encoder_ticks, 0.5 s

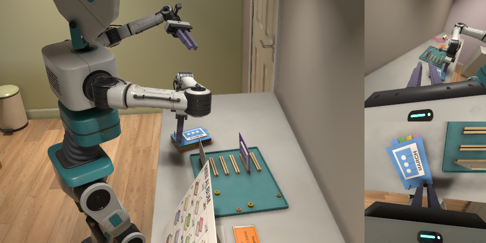R joints 87 48 -99 118 -89 79 -78, 355 -165 886, -12 8 -99, -54 -84 0, 14. L joints 85 32 -64 55 -46 82 -49, 589 74 1167, -5 -91 -41, -95 -8 29, 22. Torso joints 381. Base. Camera -340 -1430 1761, 43 76 -49, 85 -52 -6
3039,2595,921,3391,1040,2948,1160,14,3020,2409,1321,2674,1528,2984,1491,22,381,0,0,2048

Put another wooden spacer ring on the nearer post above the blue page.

3019,2590,909,3385,1014,2931,1161,24,3020,2408,1321,2673,1528,2984,1492,22,381,0,0,2048
